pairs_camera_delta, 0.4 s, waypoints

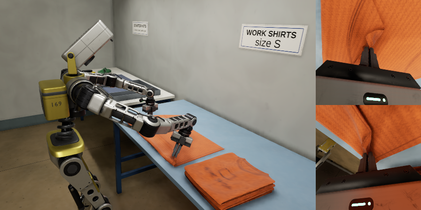R 93 273 1262, -38 92 11, 93 38 3, 4. L -57 108 1685, -2 94 34, 76 -21 62, 4. Base. Camera 724, 2 -94 -34

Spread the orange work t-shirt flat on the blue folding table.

R: position x=+0 y=+1 z=+0 rotation rx=-0.1 ry=+0.1 rz=+0.1 grip=-3 | L: position x=+0 y=+4 z=+2 rotation rx=+0.1 ry=-0.1 rz=-0.1 grip=-3 | base forward=+0 left=+0 turn_left=+0.0
